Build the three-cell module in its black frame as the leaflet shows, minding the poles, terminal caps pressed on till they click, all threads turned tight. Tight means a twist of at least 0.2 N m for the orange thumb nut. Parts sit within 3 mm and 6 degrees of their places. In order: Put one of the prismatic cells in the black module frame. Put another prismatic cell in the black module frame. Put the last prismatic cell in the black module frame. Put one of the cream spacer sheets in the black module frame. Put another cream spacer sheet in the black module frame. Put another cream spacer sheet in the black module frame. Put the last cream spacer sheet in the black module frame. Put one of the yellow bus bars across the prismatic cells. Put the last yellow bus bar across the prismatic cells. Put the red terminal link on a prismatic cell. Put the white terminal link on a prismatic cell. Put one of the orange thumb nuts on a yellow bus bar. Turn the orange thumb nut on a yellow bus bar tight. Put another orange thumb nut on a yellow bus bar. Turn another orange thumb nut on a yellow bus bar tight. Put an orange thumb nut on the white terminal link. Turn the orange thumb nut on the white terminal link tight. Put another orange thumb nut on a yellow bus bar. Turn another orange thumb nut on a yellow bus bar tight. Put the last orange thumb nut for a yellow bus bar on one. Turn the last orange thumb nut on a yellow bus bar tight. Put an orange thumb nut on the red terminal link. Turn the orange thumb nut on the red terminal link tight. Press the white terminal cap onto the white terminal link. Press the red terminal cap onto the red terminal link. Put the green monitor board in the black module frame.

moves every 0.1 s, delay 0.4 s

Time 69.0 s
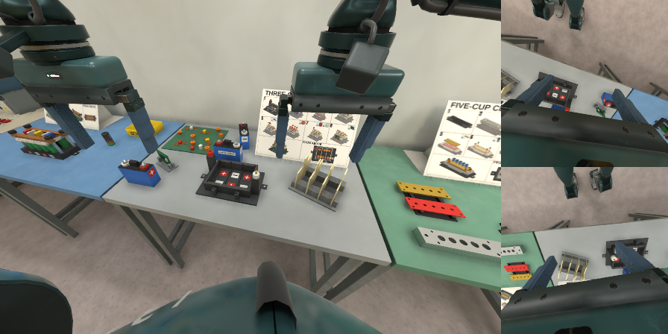C541 R529541306500600500401500511110e599500282 L445540310501600500401501511110e390488260

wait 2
L498499501500499500500
L494498503501497499500
L489497504502494498500
L485496506502492498500e493504490
L481495507503490497500e494503487
L478494508503488496500e491506485
L474495508503486496500e489510485
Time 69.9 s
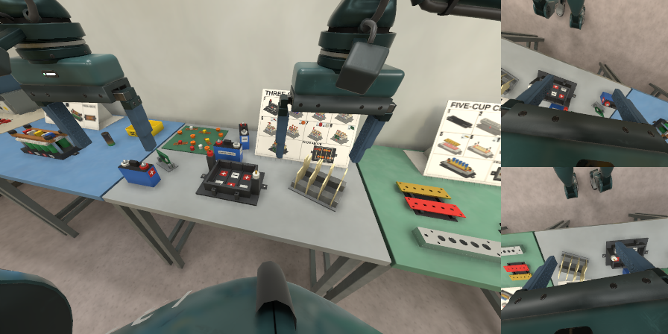C541 R529541306500600500401500511110e599500282 L443540311502600501400502508110e389489260

L470496509503484495500e488513485
L467497508503483494500e486516483
L464498507503482493500e486518483
L462501507503481492500e485521483
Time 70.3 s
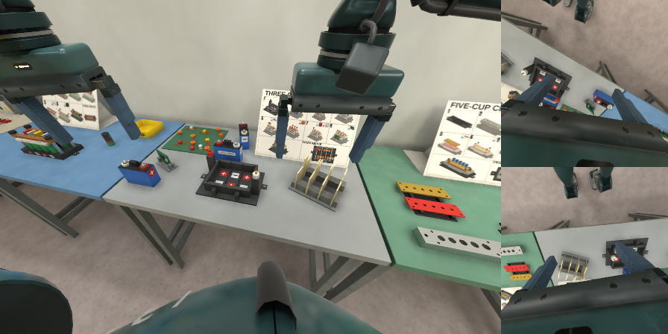C541 R529541306500600500401500511110e599500282 L435538314506600505401507492110e385491255

L461505507502480491500e485524485
L461509506501481491500e486526488
L462513506499481490500e487529490
L464517507498481489500
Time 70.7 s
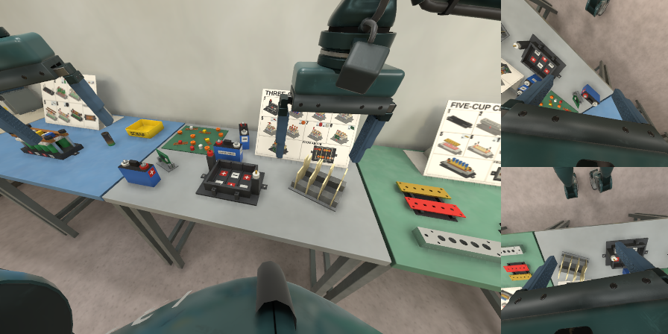C541 R529541306500600500401500511110e599500282 L421537317514598512407517468110e379498248

L468522508497482489500e489532497
L473526509497483490500e490533501
L478530510495485490500e492533505
L484532512494487491500e494532510
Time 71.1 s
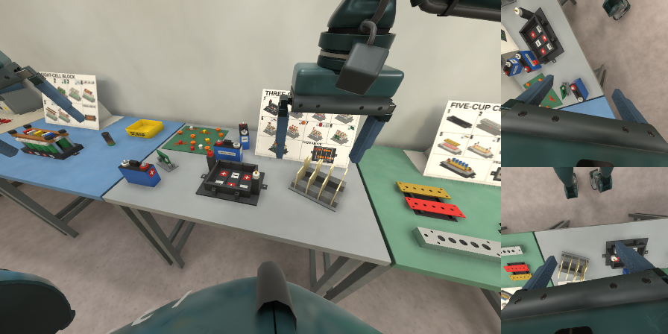C541 R529541306500600500401500511110e599500282 L405541320525595517423530444110e373509242

L489534515493488492500e495533515
L495533517493489493500e497529519
L501532519492491494500e500524523
L505530519492493496500e502520526
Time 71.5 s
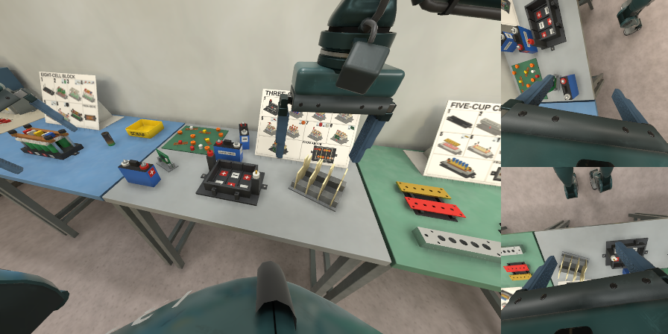C541 R529541306500600500401500511110e599500282 L395552324535592518443536426110e369523242

L508527521492494498500e504518529
Re500498500 L509523521492495501500e506511529
Re500499499 L511519522492496503500e507504529
L511515523493496505500e508501531
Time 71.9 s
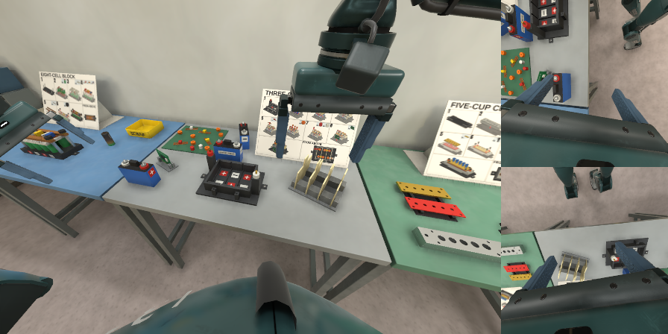C541 R529541306500600500401500511110e599500282 L394566332542590514458532415110e368535250

L510512522494496507500e509497530
Re500498499 L508508519494497508500e510493526
Re500502501 L506503518496497508500e510490524
L503499517497496509500e511488521
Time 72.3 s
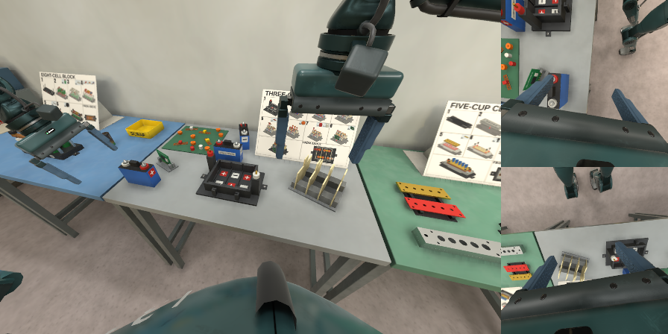C541 R529541306500600501401500511110e599500282 L398575341540592506463521409110e370541262

L501497517497496510500e511486519
L499495515498496510500e510487516
L497493513499496510500e509487513
L495491511500496510500e508485511
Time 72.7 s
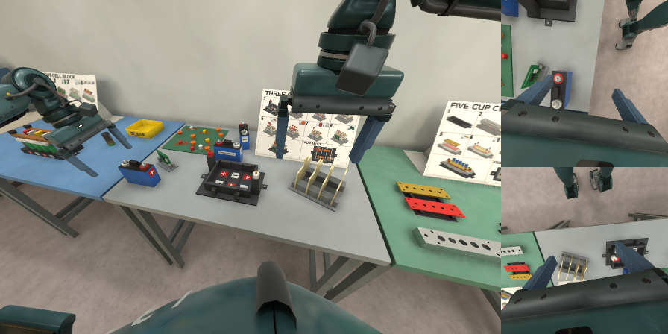C541 R529541306500600500401500511110e599499282 L401578349528596500466510406110e375538274

L495490510500497509500e508485509
L495490508500497508500e507487507
L495492506500497507500e506490507
L496493505500497505500e504493503
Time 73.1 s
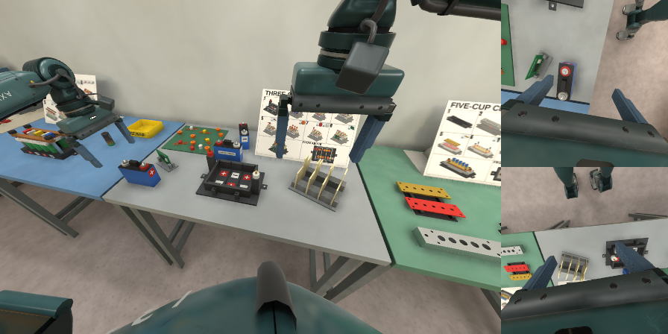C541 R529541306500600500401500511110e599500282 L400575355514599499471503404110e379533281

L497494503500498504500e503495502
L497496502e502496501
hold
hold
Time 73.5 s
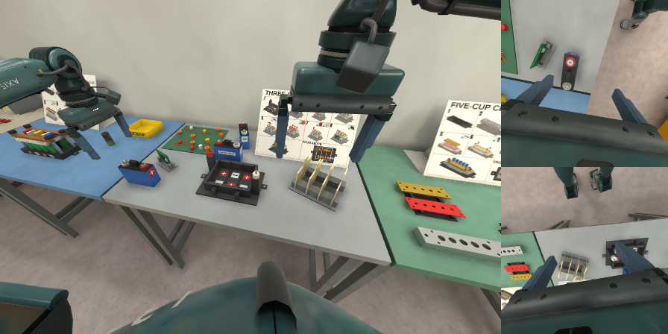C541 R529541306500600500401500511110e599500282 L398571358503600499475500403110e382527284

hold
L498512509501500500460
L496524518501500500460
L494534524500500500460
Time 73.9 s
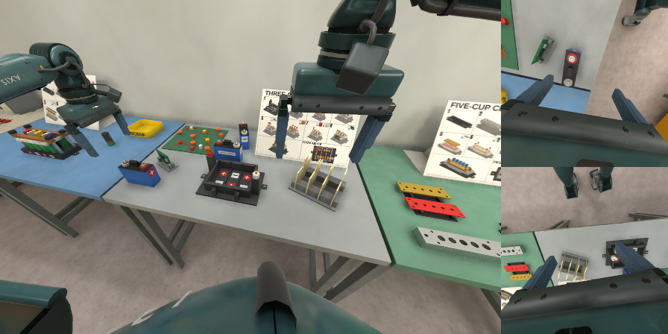C541 R529541306500600500401500511110e599500282 L397570359500600500477500403110e383525285

L494537526500500500460
L495535520500500500460
L497528512501500501460
L498517506
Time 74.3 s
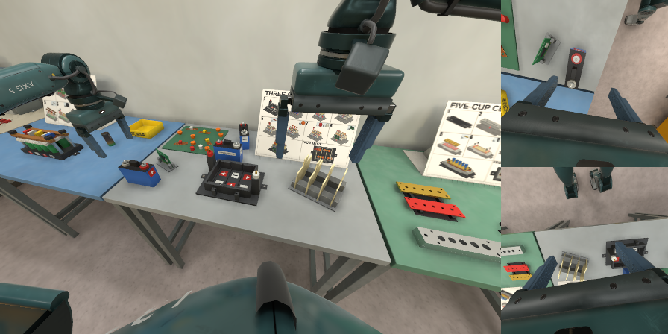C541 R529541306500600500401500511110e599500282 L396576364500600500476500403092e385527288

hold
hold
hold
L501508499
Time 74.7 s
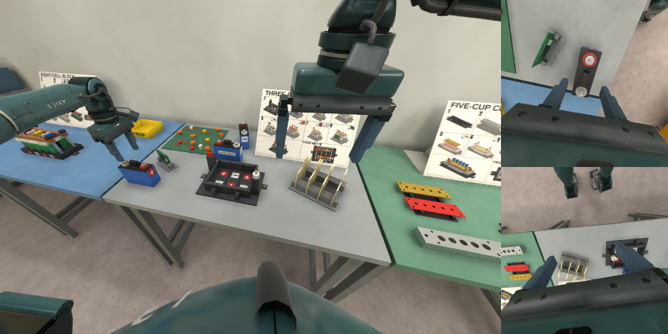C541 R529541306500600500401500511110e599500282 L394589371500600500476500403056e390532295

L502516498
L501519498499501500500
L500516499
L501514499
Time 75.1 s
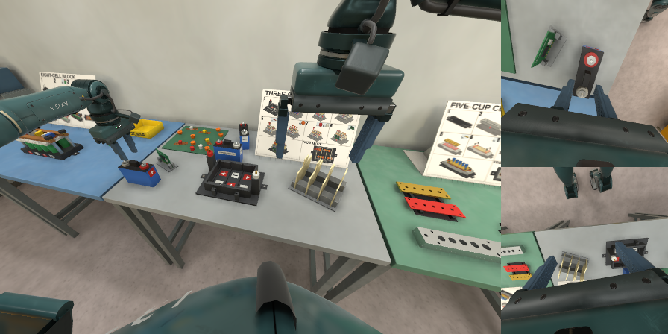C541 R529541306500600500401500511110e599500282 L394590371500600501476501403038e391532295

L500513499
L500508500
L500503500500500501462
hold
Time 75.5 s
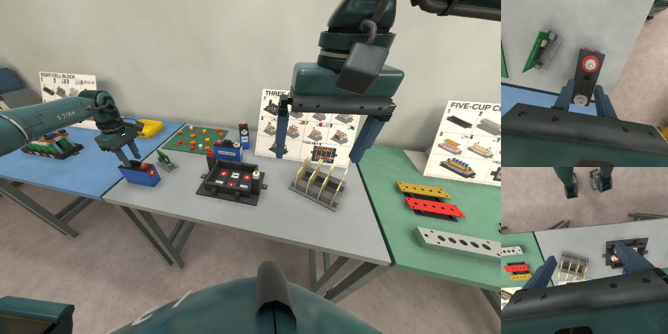C541 R529541306500600500401500511110e599500282 L394597370500600500476500403038e390535295

hold
hold
hold
hold
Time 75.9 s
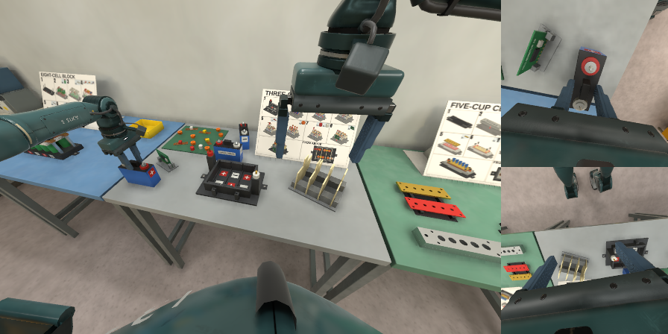C541 R529541306500600500401500511110e599500282 L395600370499600500475500403033e390536296

L501497500500499500500
L508486501500495499500
L519472501500489499500
L536462502501481499500e505480503
L548460501501474500500
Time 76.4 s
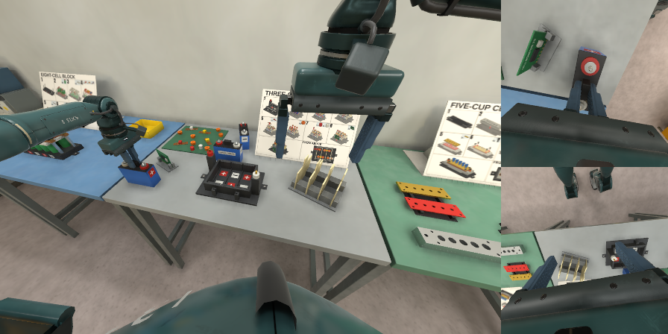C541 R529541306500600500401500511110e599500282 L395600370499600500475500403014e390536295

L553462502501470500500
L552465502500470499500
L551467502500470499500
L553467501500470499500
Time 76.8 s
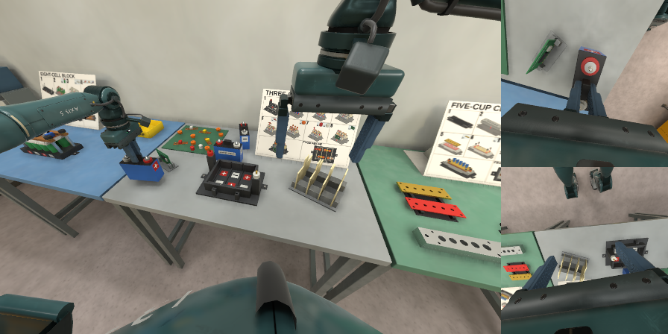C541 R529541306500600500401500511110e599500282 L402592370499600500491500400014e391532296

L553468501500470500500
L555470501500468500500
L556479501500467499500
L557488501500466499500
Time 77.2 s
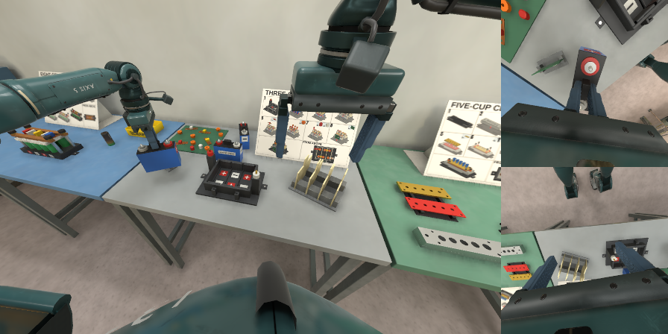C541 R529541306500600500401500511110e599500282 L424578371500600500534500406014e398525300

L558494501500466500500e536491514
L557498501500467500500e538493514
L543506501500475500500e529498510
L527516500500484500500
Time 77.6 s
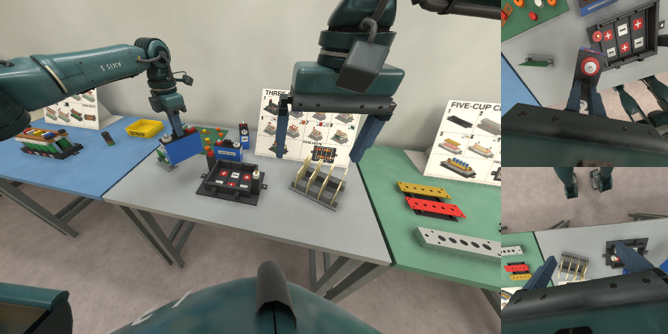C541 R529541306500600500401500511110e599500282 L447568371500600500573500431014e409519306

L511524500500492500500
L503526500
L499527500
L499524499
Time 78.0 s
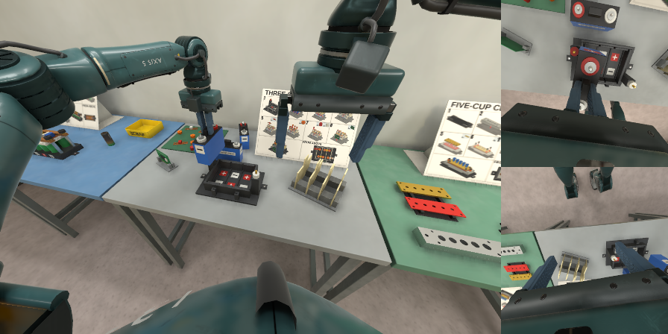C541 R529541306500600500401500511110e599500282 L469569372500600500595500470014e423518312

L500514498
L500502499
hold
hold
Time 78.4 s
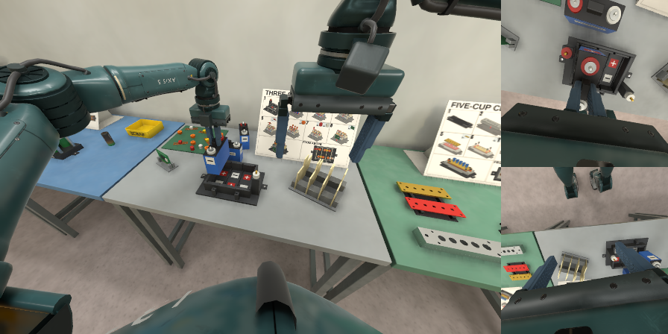C541 R529541306500600500401500511110e599500282 L472581372500600501597500476014e424523313

hold
hold
hold
hold
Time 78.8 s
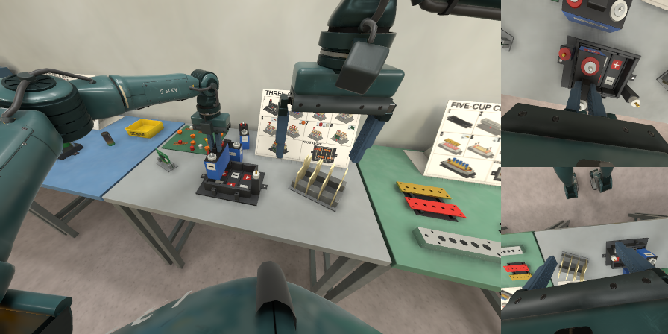C541 R529541306500600500401500511110e599500282 L472585372500600500597500476014e424525314

L500496499
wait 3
L501504500500501501500
L501511500
L501518500499501501500
L500519500
L500521500
L500519499
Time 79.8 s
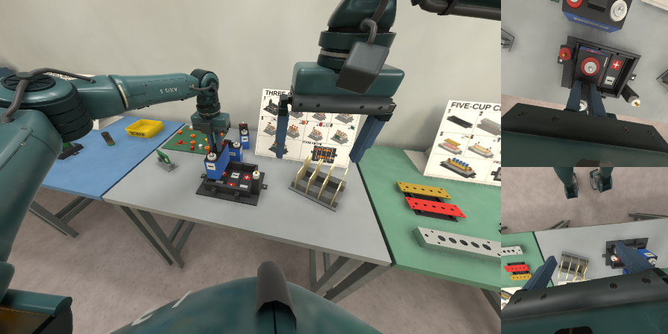C541 R529541306500600500401500511110e599500282 L472586372500600500597500476014e424525314

L500510499
hold
L500497500
hold
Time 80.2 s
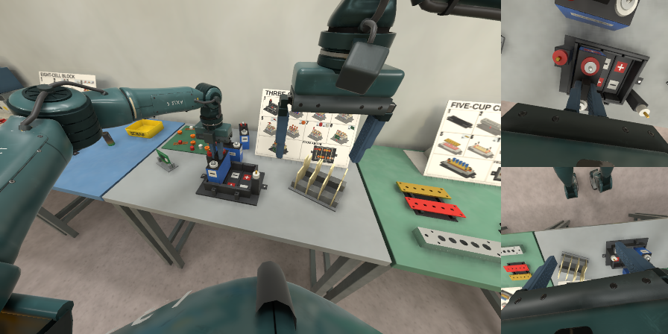C541 R529541306500600500401500511110e599500282 L472595372499600499597501475014e425529315

L500500500500500500512
hold
hold
hold
L500499500
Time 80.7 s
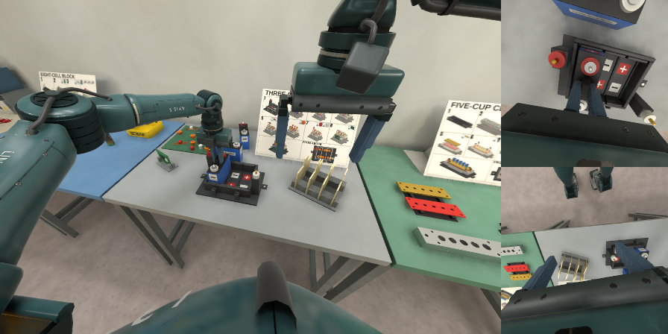C541 R529541306500600500401500511110e599500282 L472598372499600499597501475014e425531315

L500485499
L500471500
L500464500
L500467500
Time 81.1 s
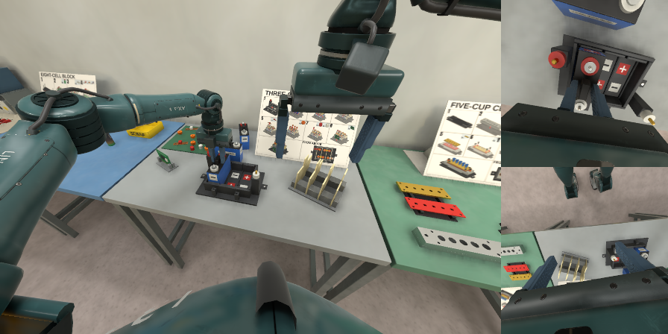C541 R529541306500600500401500511110e599500282 L472598372499600499597501475026e426531315

L500479500
hold
L500500500
hold
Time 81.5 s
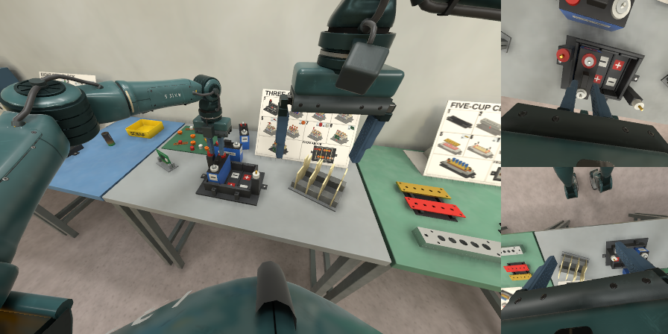C541 R529541306500600500401500511110e599500282 L472586372499600500597501475026e425527314

hold
hold
hold
L500501500
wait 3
B501501497
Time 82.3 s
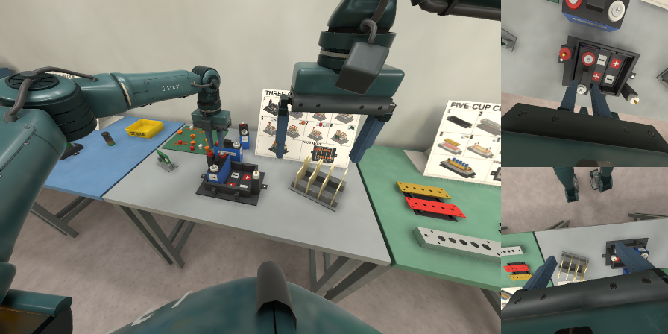C541 R529541306500600500401500511110e599500282 L472583372499600499597501475026e425524314

B504504488
B509509476
B514514463
B518518451
B521521441
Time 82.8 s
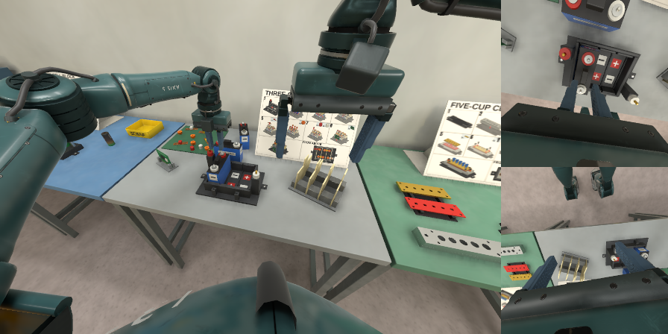C541 R529541306500600500401500511110e599500282 L472583372499600499597501475026e425524314

L500500500 B525524432
B527526426
B529527422
B529526422
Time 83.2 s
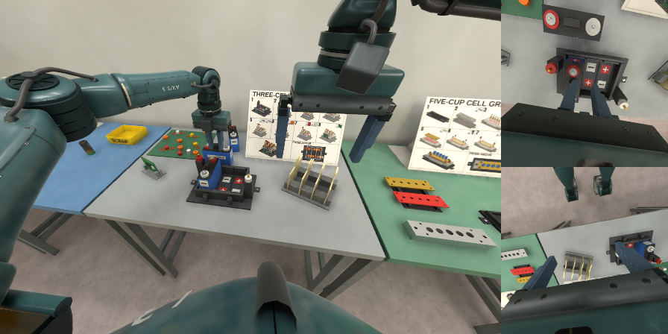C541 R529541306500600501401500511110e599500282 L472583372499600499597501475026e426524314

B529526422
B527525427
B525524432
B523522438
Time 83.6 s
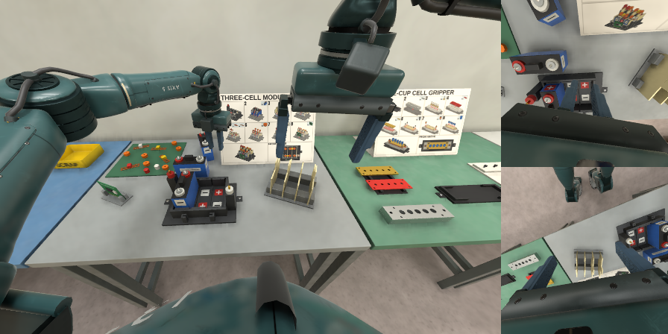C541 R529541306500600500401500511110e599500282 L472583372499600499597501475026e426524314

B519518449
B514514461
B509510473
B505505486
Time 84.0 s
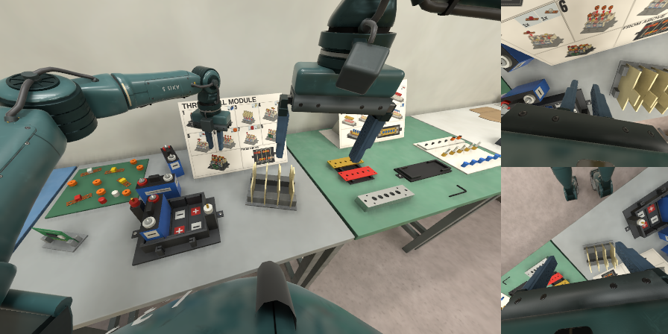C541 R529541306500600500401500511110e599500282 L472583372499600499597501475026e426524314

hold
hold
hold
hold
